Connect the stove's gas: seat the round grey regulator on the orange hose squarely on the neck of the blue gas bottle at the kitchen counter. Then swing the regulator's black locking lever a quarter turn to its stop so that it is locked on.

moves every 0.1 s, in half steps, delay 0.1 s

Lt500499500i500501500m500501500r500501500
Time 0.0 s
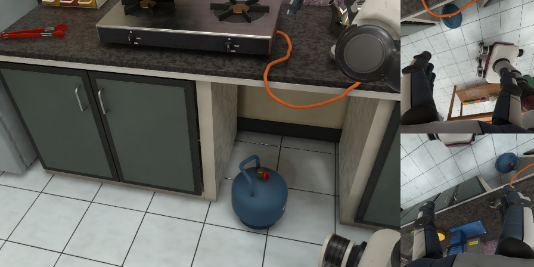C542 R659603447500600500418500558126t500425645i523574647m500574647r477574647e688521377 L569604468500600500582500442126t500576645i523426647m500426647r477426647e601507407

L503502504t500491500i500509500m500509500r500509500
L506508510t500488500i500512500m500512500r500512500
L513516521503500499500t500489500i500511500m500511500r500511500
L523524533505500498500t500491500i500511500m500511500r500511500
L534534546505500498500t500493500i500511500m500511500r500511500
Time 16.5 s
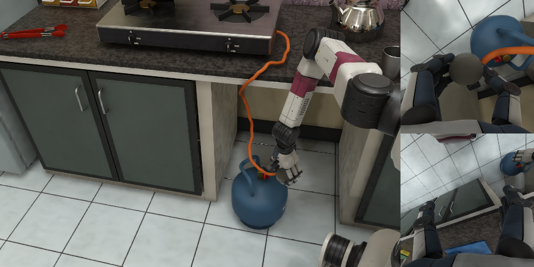C542 R659648447500600500419500558126t500425645i523574647m500574647r477574647e721573399 L566779497508599506438500578057t500536645i523468646m500461646r477470646e579644504

Le458492497
hold
hold
hold
Lt500471492i500519494r500514498
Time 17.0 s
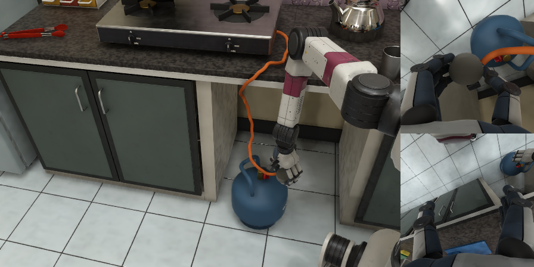C542 R659648447500600500419500558126t500425645i523574647m500574647r477574647e721573399 L566779497508600506438500578057t500536645i523468646m500461646r477470646e572643503

hold
L498500504
L495502509
L492508518501502503500
L487516532502500501500
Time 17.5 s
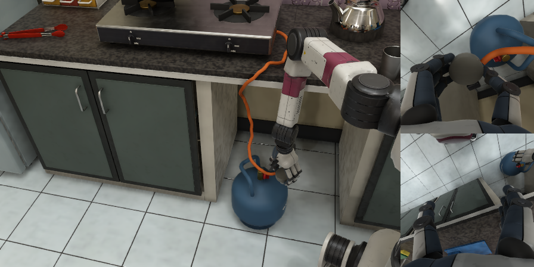C542 R659648447500600500419500558126t500425645i523574647m500574647r477574647e721573399 L565780498508600506438500578057t500536645i523468646m500461646r477470646e571643503

L481522547503500499500
L476526555503502499500
L475526562505502498500
L475526566509502500500
L476524569512504502500
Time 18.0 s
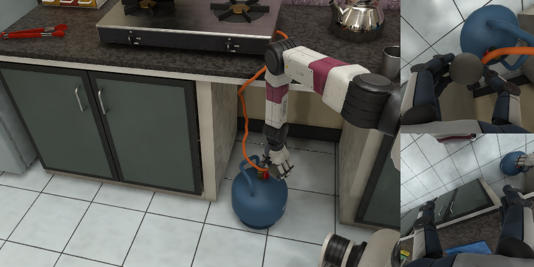C542 R659648447499600500419500558126t500425645i523574647m500574647r477574647e721573399 L560787512511599510437499577057t500536645i523468646m500461646r477470646e554649497

L478524570512504502500
L479522568514504503500
L479516564516504504500
L491514554513504505500
L490510538509504505500
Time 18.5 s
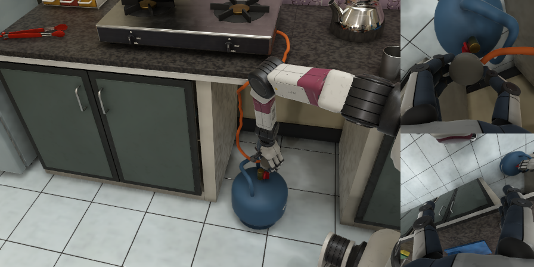C542 R659648447499600500419500558126t500425645i523574647m500574647r477574647e721573399 L554792529510597521438489578057t500536645i523468646m500461646r477470646e543661488

L494504524
hold
hold
L498500504502502505500
hold
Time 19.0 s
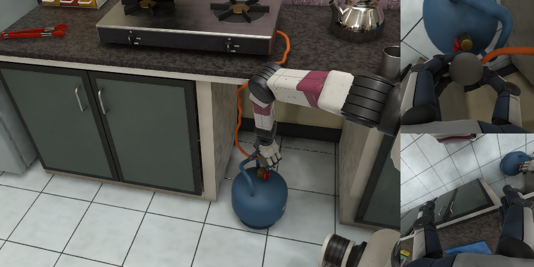C542 R659648447500600500419500558126t500425645i523574647m500574647r477574647e721573399 L554793532509597524439486578057t500536645i523468646m500461647r477470646e542664486

L498500504
hold
L496502503496502503500
L495502502493504505500
L487504499487506511500
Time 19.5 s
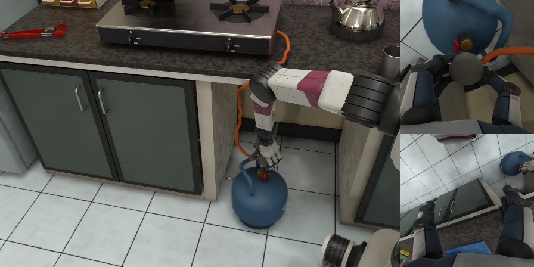C542 R659648447500600500419500558126t500425645i523574647m500574647r477574647e721573399 L553794532509597524439486578057t500536645i523468646m500461647r477470646e543665487

L482508499480510516500
L479510500476512519500
L482512499474510518500
L487512499477508517500
L495514502482506515500
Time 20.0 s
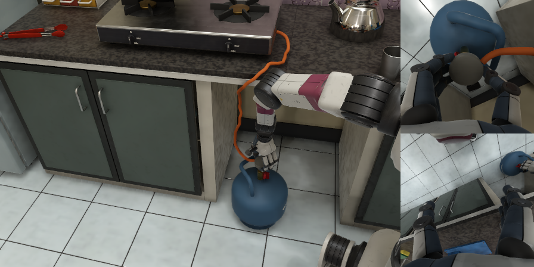C542 R659648447500600500419500558126t500425645i523574647m500574647r477574647e721573399 L549796531499600505446495584057t500536645i523469646m500461647r477470646e547670486

L498514504489504512500
L501514503493502508500
L502512501
L500514500
L500516500
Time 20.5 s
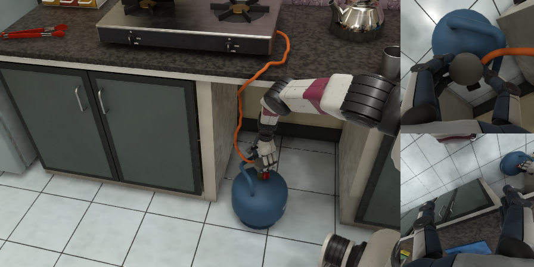C542 R659648447499600500419500558126t500425645i523574647m500574647r477574647e721573399 L548799532493600498448498585057t500536645i523469646m500461647r477470646e555677486

Lt500470490i500516497r500515497
hold
hold
hold
L499510497
L499506497
